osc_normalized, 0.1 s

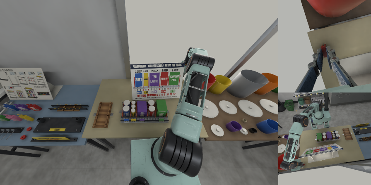R 648 -318 841, 4 -1 -100, -100 4 -5, 12. Base. Camera -4 130 1477, 62 -4 -78, -7 -100 0

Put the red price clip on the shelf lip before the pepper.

[0.000, -0.001, 0.050, 0.000, 0.000, 0.000, 0.88, 0.000, 0.000, 0.000]
